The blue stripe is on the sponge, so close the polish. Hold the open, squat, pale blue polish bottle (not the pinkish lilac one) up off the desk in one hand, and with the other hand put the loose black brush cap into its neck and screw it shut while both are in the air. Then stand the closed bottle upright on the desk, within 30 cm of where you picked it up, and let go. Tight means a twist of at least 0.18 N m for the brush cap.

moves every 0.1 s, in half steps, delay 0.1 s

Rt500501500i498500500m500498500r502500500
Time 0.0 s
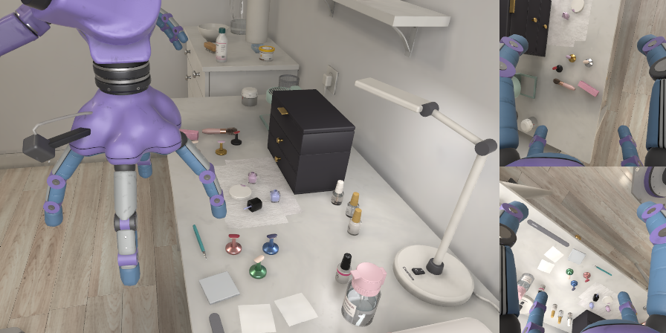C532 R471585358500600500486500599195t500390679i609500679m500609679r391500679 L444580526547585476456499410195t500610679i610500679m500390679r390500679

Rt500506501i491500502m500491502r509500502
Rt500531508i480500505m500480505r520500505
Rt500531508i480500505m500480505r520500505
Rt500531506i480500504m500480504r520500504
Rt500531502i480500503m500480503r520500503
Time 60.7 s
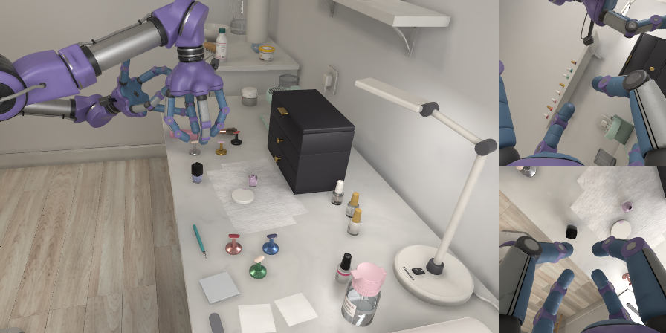C532 R480612470509599494537491407048t500467679i533500679m500534679r466500679 L451599522586453481502541409045t500533679i646500658m500467679r355500659

hold
hold
hold
hold
hold
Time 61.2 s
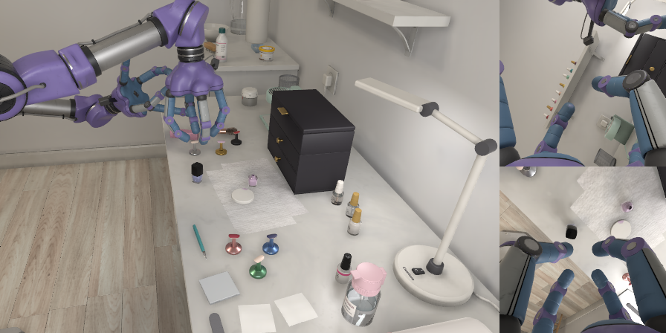C532 R480612470509599494537491407048t500467679i533500679m500534679r466500679 L451599522586453481502541409045t500533679i646500658m500467679r355500659

done
